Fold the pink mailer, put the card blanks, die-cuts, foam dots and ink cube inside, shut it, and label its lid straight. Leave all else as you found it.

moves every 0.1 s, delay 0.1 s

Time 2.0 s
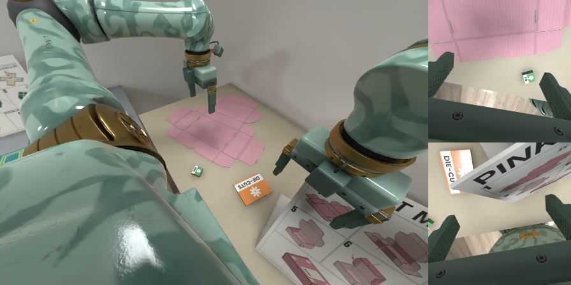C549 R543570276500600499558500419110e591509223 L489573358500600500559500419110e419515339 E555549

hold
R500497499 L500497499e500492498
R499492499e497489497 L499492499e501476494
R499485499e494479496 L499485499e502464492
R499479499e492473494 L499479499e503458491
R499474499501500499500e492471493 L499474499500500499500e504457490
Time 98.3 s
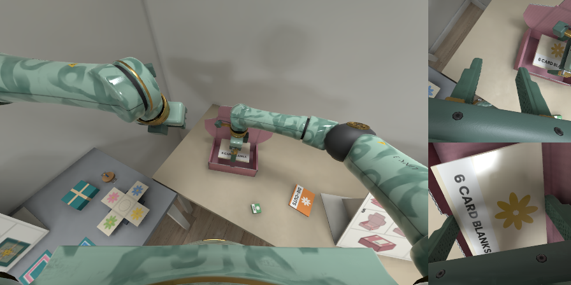C551 R523639347500600503519496598107e579566302 L471577327504585553600500492044e396526296 E500552

hold
hold
hold
R501500499
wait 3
R501500498500499500500
R501501497
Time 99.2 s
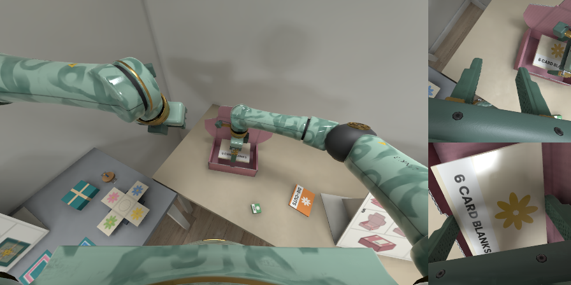C551 R523639346500600504519496598107e580566302 L471577327504585553600500492044e396526296 E500552

R501511498499499500500
R500521499
R500526500499500500500
R500527500499500500500
R500526500499500500500
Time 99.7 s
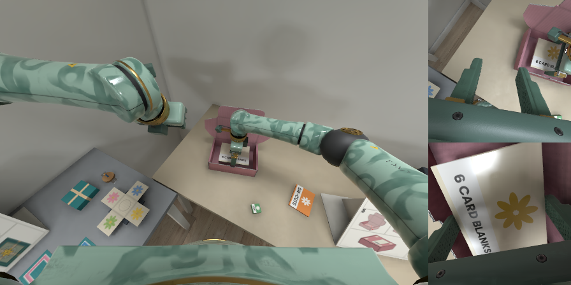C551 R524647346500600502517498598107e577570301 L471577327504585553600500492044e396526296 E500552

R500525499499500500500
R500519499
R500512499
hold
R500502499500500500510
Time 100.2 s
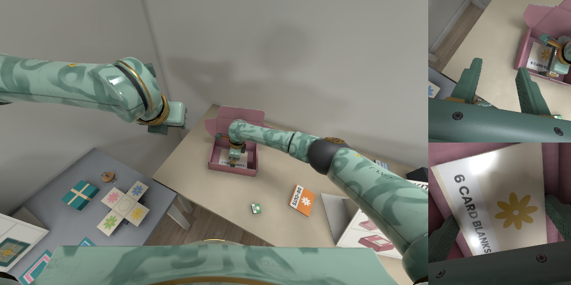C551 R524658346500600500517500598107e572576299 L471577327504585553600500492044e396526296 E500552

R500502499
hold
hold
R500473499e511483506
R501447497500501500500e523470510
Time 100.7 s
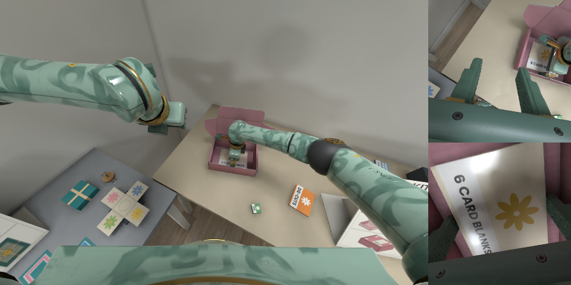C551 R524659345500600500517500598110e572576299 L471577327504585553600500492044e396526296 E500552

R504441487501504501500
R509451476501510501500
R523471471503520501500
R535490470505530502500
R542501470507535503500
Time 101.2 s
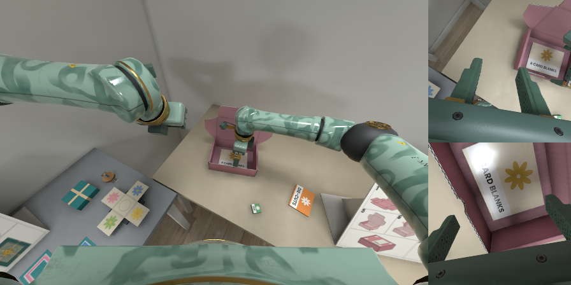C551 R528636338499600504533496594110e590563300 L471577328504585553600500492044e396526296 E500552

R544504472507536504500
R544505473507535504500
R544505473506535503500
R544505473507535503500
R544505473507535503500
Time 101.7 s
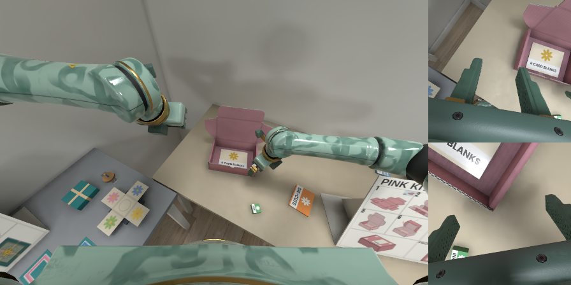C551 R551637323500598518584490554110e614562283 L471577327504585553600500492044e396526296 E500552

R544505472507535503500
R545504473507535503497
R545504473507535503500
R544505473507535503500
R542505473507533503500
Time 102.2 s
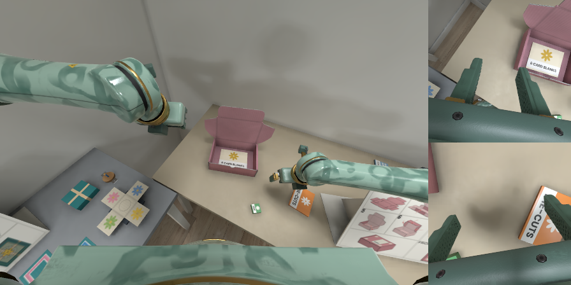C551 R577640307511595529598493484107e631558258 L471577328504585553600500492044e396526296 E500552

R540504475507531502500
R531503481505524502500
R521502487503517501500
R511501493502509500500
hold
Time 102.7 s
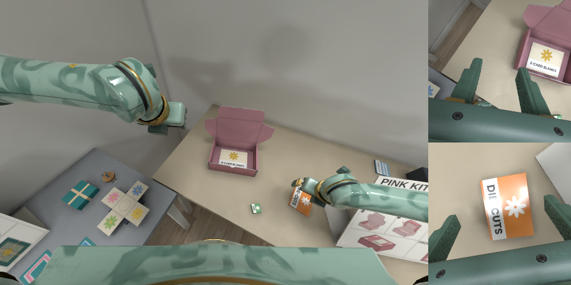C551 R593642298521593531583500444107e635554248 L470577328504585553600500492044e396526296 E500552

hold
R500499500
R501499501
R505499507
R509499514
R510500514
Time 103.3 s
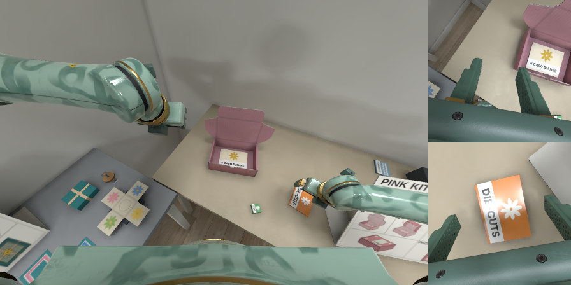C551 R595641298522593531581500442107e635553248 L471577328504585553600500492044e396526296 E500552

R507500509
R503499505
R501499502
hold
hold
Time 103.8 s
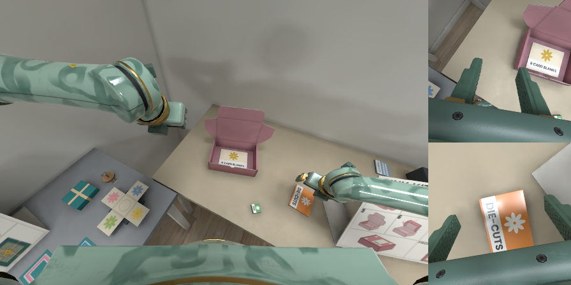C551 R598642303522593531581500442107e635553248 L471577327504585553600500492044e396526296 E500552

R494500491
R489500483
R489499483
R492500488
R496500494
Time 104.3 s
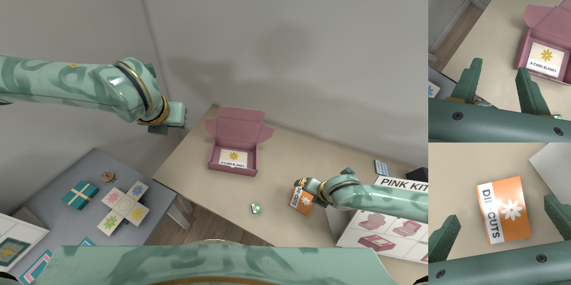C551 R594641297522592531581500442107e635554248 L471577328504585553600500492044e396526296 E500552

hold
hold
R507508509
R512516518
R509522514
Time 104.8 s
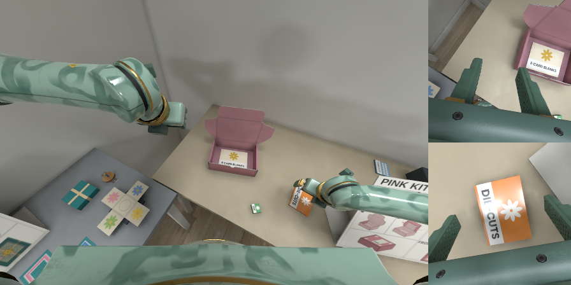C551 R596644299522592531581500442107e635554248 L471577328504585553600500492044e396526296 E500552

R503525505e495510510
R501525500
R500523500
R499518499
R500510499
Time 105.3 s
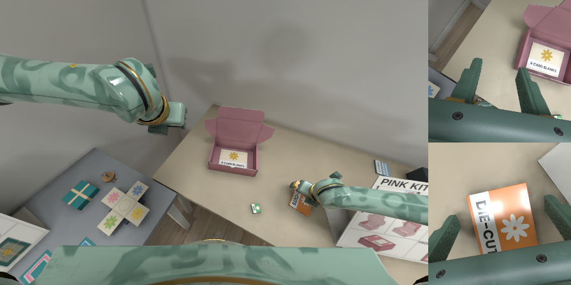C551 R597657301522593531581500442107e632560253 L471577328504585553600500492044e396526296 E500552

R500504499
hold
hold
R500499500500500500465
hold
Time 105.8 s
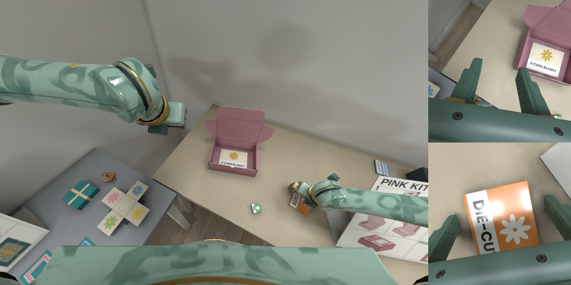C551 R597659301522593531581500442102e632562253 L471577328504585553600500492044e396526296 E500552

hold
hold
R500500500
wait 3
R498473501
R493449504500499500500
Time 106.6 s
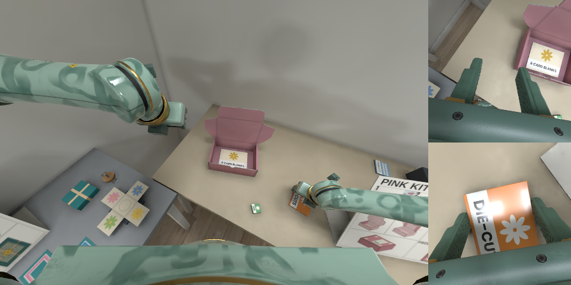C551 R597658301522593531581500442078e632562253 L471577327504585553600500492044e396526296 E500552

R477448512499496500500
R460462522499493500500
R449474530500491500500e483512539
R445483533500491500500
R443491533500491500500
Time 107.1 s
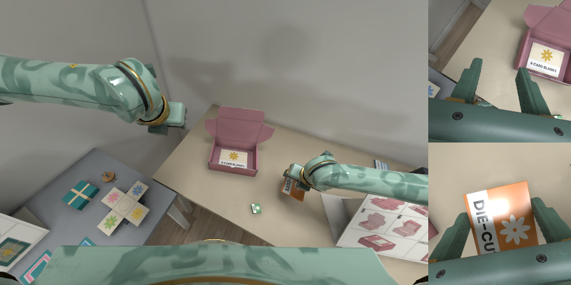C551 R579637312519593533587500451078e630559259 L471577327504585553600500492044e396526296 E500552

R443496532500490500500
R443498533501490500500
R443499533501490501500
R442499533500490501500e456509537
R443499532500490501500e454506534
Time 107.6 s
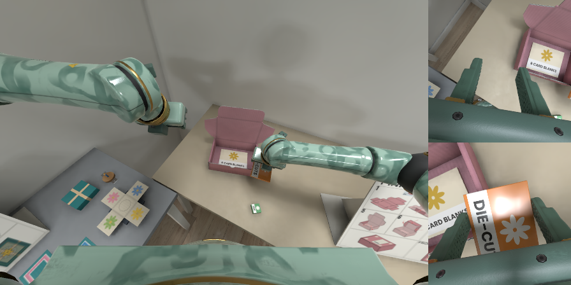C551 R549635329513593535594500467078e611568283 L471577327504585553600500492044e396526296 E500552

R446499531501490500500e454505528
R450501528501491500500
R464505520501493501500
R479510512501496501500
R493508505
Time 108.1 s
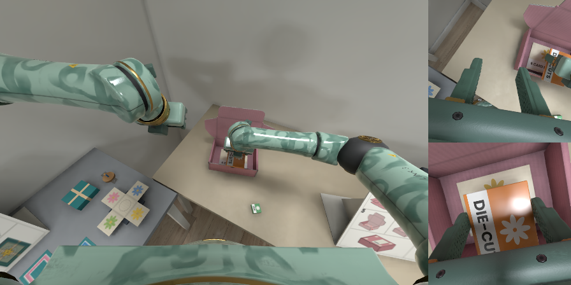C551 R525637343507593537598499482078e588572297 L471577327504585553600500492044e396526296 E500552

R499503501
hold
hold
R501510500
R501520501
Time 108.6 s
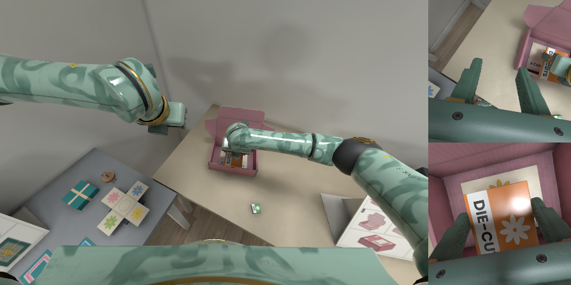C551 R523639344507593537598500482078e585573297 L471577328504585553600500492044e396526296 E500552

R500524500
R500523500
R500524500
R500523500
R500518500
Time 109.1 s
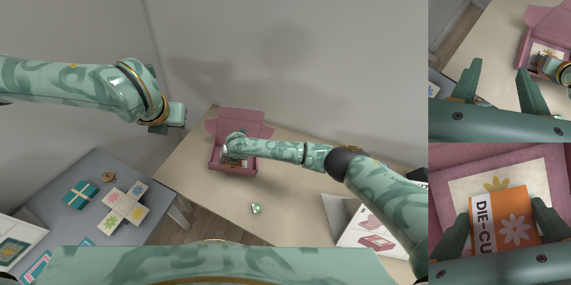C551 R523652344507593537598500482078e583578295 L471577328504585553600500492044e396526296 E500552

R501515499
R501515499
R501511499498500500516
hold
hold
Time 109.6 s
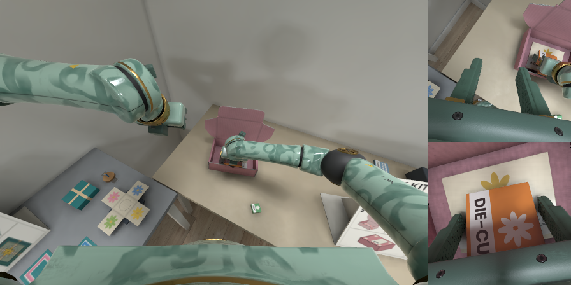C551 R523656344507593537598500482094e581581294 L471577327504585553600500492044e396526296 E500552

hold
hold
hold
hold
R500499500500500500480
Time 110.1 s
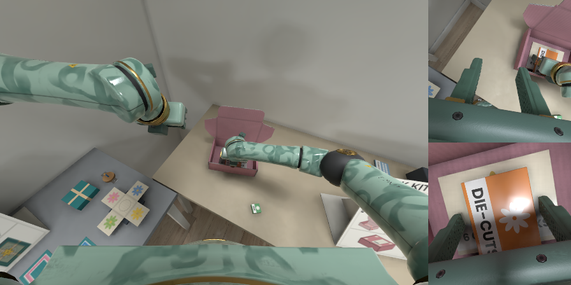C551 R523656344507593537598500482094e581581294 L471577327504585553600500492044e396526296 E500552

hold
hold
hold
R501500501
R501499505
R502499508
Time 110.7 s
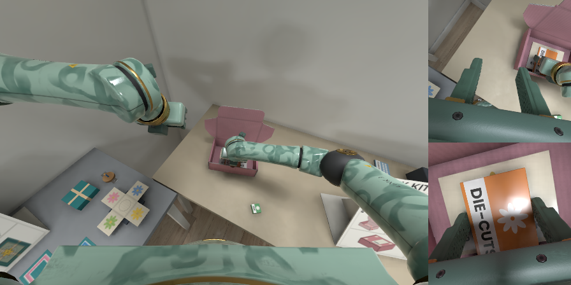C551 R523656345507593537598500482078e581581294 L471577327504585553600500492044e396526296 E500552

R501500508
R501500506
Re499497503
R500500500501500500516
R500499500
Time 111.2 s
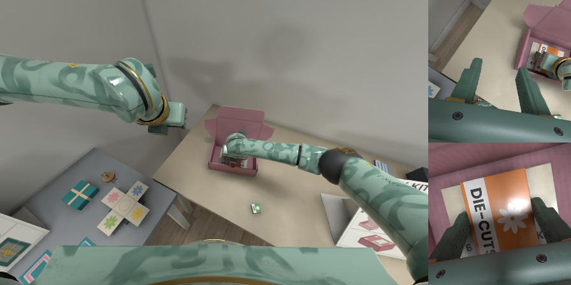C551 R524656348507593536598500482078e580580295 L471577327504585553600500492044e396526296 E500552

hold
hold
hold
hold
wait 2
R500477497
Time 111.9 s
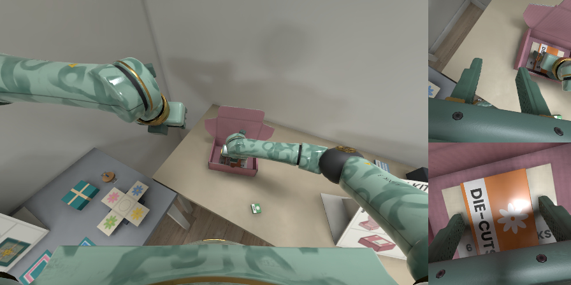C551 R524656348507593537598500482094e580580295 L471577327504585553600500492044e396526296 E500552

R499454493
R497445484e516477507
R496449477e513477507
R496448480
R498445487
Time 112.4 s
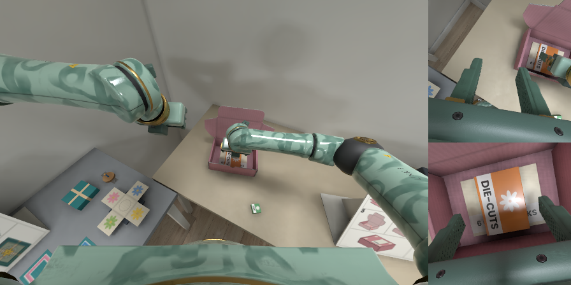C551 R523636342506592538598500482094e587572297 L471577328504585553600500492044e396526296 E500552

R499443494
R500443498
R499442499
R499442499
R500444499
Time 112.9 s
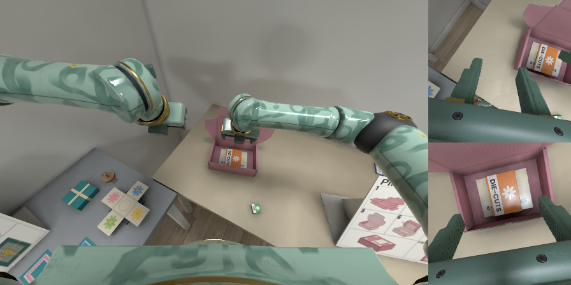C551 R522603339506592538598500482094e590551303 L471577328504585553600500492044e396526296 E500552

R500448499
R500459499499500500500
R500471499
R500485499
hold
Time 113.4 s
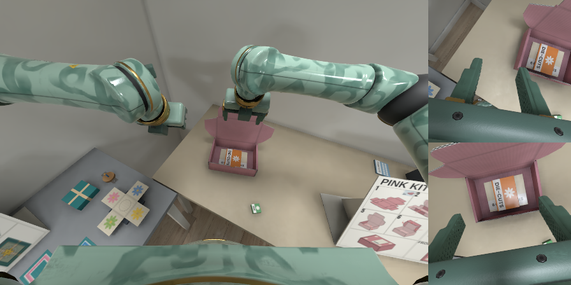C551 R522583339506593537598500482094e590538304 L471577328504585553600500492044e396526296 E500552

hold
hold
B500499497
B501494489
B501487477
B502480464
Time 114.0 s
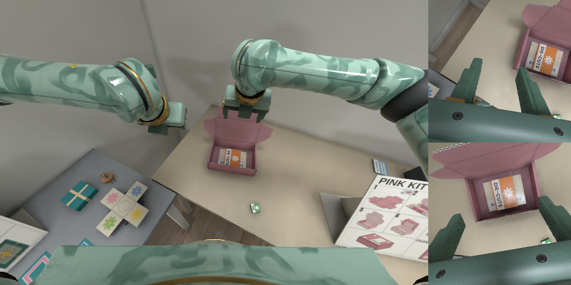C551 R523581339507593537598500482094e591537305 L471577328504585553600500492044e397526296 E500552

B502474453
B502468444
B502464435
R501499499 B501460429
B501457424
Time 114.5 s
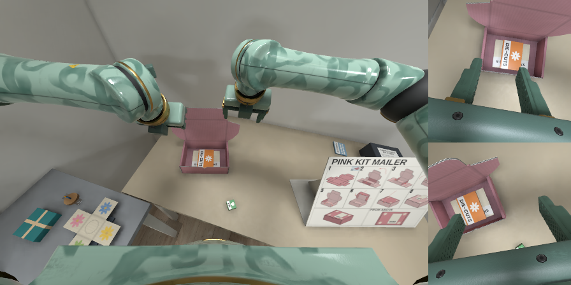C551 R523581339507593537598500482094e590537304 L471577328504585553600500492044e396526296 E500552

B502456421
B502456422
B502457423
B501459428
B501463434
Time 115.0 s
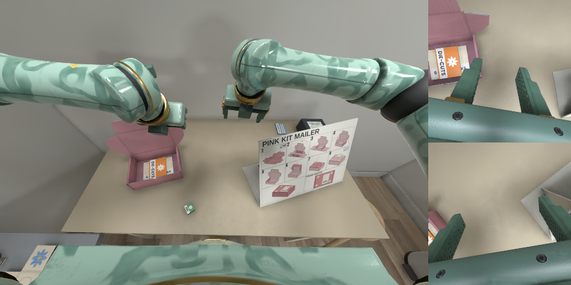C552 R522581339506593537598500482094e589537304 L470577327504585553600500492044e396526296 E500552

B502467442
B502472451
B502478462
B501486474
B501493486
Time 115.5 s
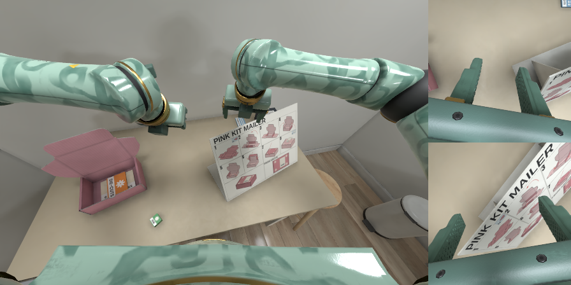C551 R522581339506593537598500482094e589537304 L470577327504585553600501492044e395526296 E500552

B501497493
B504496491
B507493483
B511490473
B514486465
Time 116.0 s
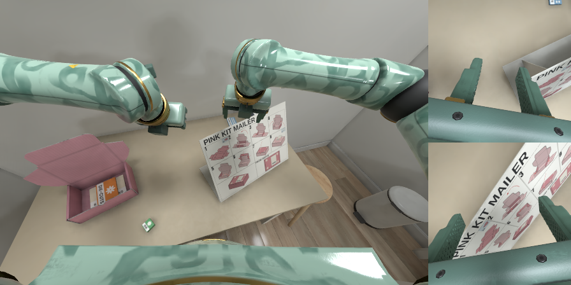C551 R523581339507593537598500482094e590537305 L471577328504585553600500492044e397526296 E500552

B517483457
B519481450
B522478444
B524475439
B525474436
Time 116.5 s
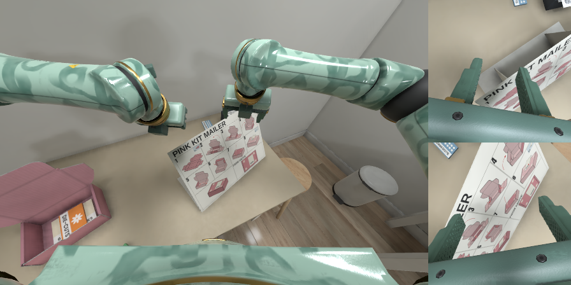C551 R523581339507593537598500482094e593537304 L471577328504585553600500492044e399526300 E500552

B526473433
B526473433
B525473434
B524474436
B524475439
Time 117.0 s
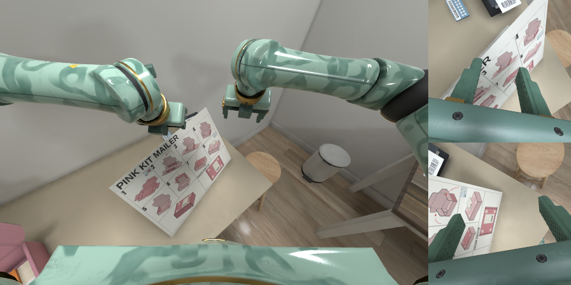C551 R522581339507593537598500482094e590537304 L471577327504585553600500492044e396526296 E500552

B522477443
B520480448
B518482455
B515485463
B512489471
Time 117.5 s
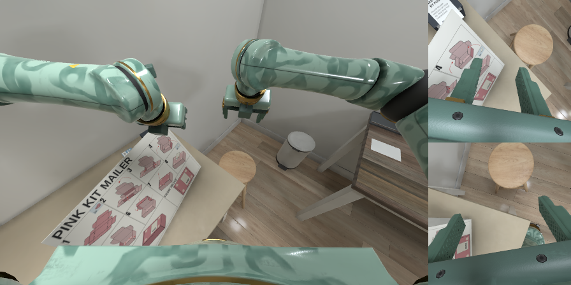C551 R522581339506593537598500482094e589537304 L470577327504585553600500492044e396526296 E500552

B508492480
B504496489
hold
hold
hold
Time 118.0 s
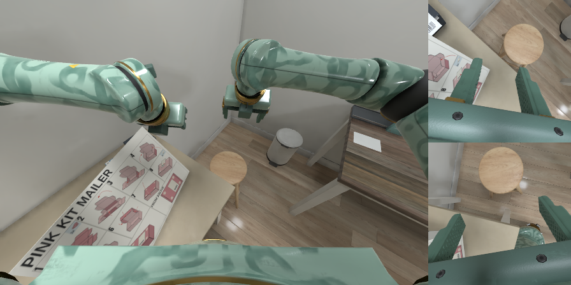C551 R522581339506593537598500482094e589537305 L471577328504585553600500492044e396526296 E500552

hold
hold
hold
hold
L473500502496492498523
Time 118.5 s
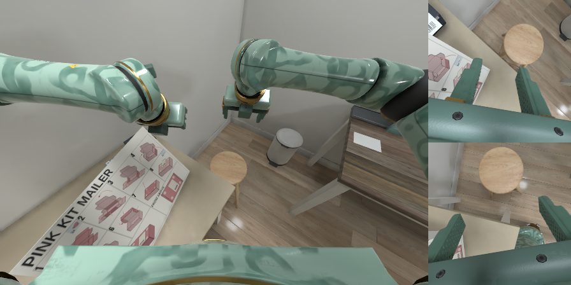C551 R522581339507593537598500482094e590537305 L471577328504585553600500492044e396526296 E500552

L446501506492485496535
L433501506490482495500
L433501506490482496500
L435500506490481496500
L436500506490481496500
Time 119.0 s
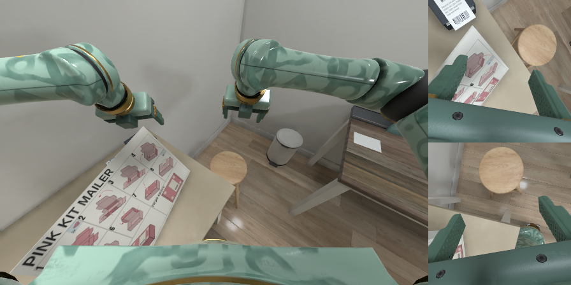C551 R522581339507593537598500482094e590537305 L445578330498591542599494516079e379529281 E500552

L436500506490481496500
L435500507490481496503
L435501507490481496500
L437504507490482496500
L442516506491483496500
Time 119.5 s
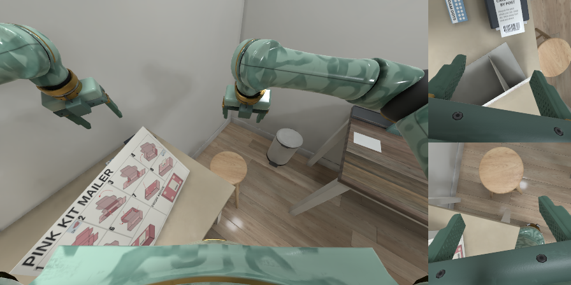C551 R522581339507593537598500482094e590537305 L411578334495597523586493550082e369531264 E500552

L449529505492485497500
L460544504494489498500
L471555503496492499500
L477561503497493499500
L480562503497494499500
